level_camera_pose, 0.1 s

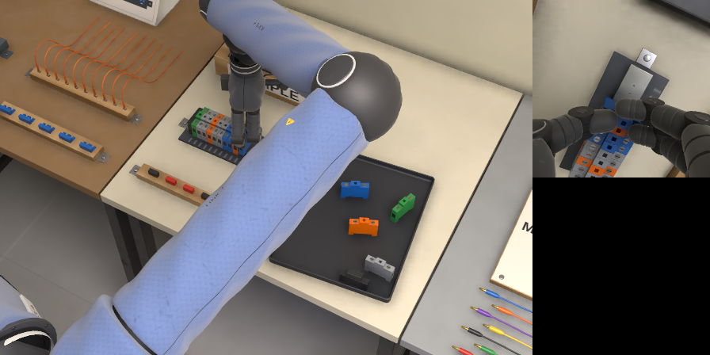R -62 1306 1088, 1 100 -5, -10 -5 -99, 3, tips 0 -15 159, 15 3 158, -15 18 161. Base. Camera 2181, -2 80 60, 100 2 0
R485826522501600495490495401003t500500500i500500500m500500500 B500500500

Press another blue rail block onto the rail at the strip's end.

R484828522501600495490495401000t500506496m500490495
